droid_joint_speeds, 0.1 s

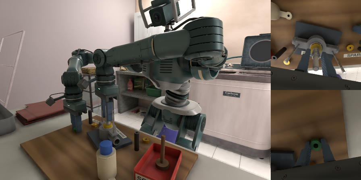R joints 91 34 -106 95 -90 75 -122, 478 -142 827, 0 1 -100, 5 -100 -1, 26. L joints 100 16 -100 97 -81 81 -113, 423 9 908, -1 0 -100, -22 -98 0, 28. Torso joints 336. Base. Camera 714 437 1125, -70 -68 -23, -70 72 0

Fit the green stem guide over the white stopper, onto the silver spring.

[0.00, 0.00, 0.00, 0.00, 0.00, 0.00, 0.00, 1.00, 0.22, 0.02, 0.20, -0.04, 0.24, 0.25, -0.05, 0.75, 0.000, 0.000, 0.000, 0.00]
